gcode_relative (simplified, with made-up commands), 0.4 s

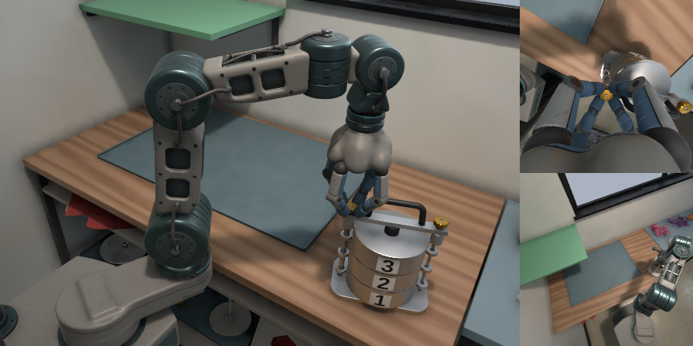R 397 -317 190, 0 0 -100, -24 -97 0, 17, tips 0 -17 156, 18 0 157, 0 18 157, -18 0 157. Base. Camera -223 -524 667, 70 46 -55, 56 -83 2

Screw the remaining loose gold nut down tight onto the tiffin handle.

G91 G1 X-0.9 Y-0.5 Z-13.2 A0.1 B0.1 C-3.3 S1.3
